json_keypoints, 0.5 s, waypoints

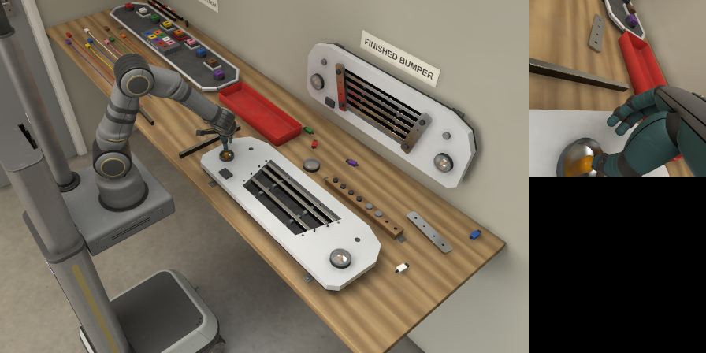R 444 -1 88, 0 0 -100, 70 71 0, 33, tips 12 16 105, 20 62 106, 5 62 105. Base. Camera -224 -1059 1162, 44 56 -70, 78 -62 0
{"arm": {"points": [444.3, -1.1, 207.8, 425.6, -19.6, 87.8, 462.6, 18.2, 87.8], "thumb": [12.0, 16.3, 104.7], "index": [20.2, 61.8, 105.8], "middle": [5.0, 61.7, 105.5]}, "base": [0.0, 0.0, 0.000]}

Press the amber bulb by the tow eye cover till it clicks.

{"arm": {"points": [446.0, -0.1, 195.3, 427.6, -18.2, 75.2, 464.2, 19.2, 75.4], "thumb": [12.7, 17.3, 104.5], "index": [20.2, 61.9, 105.9], "middle": [5.0, 62.0, 105.6]}, "base": [0.0, -0.1, 0.000]}
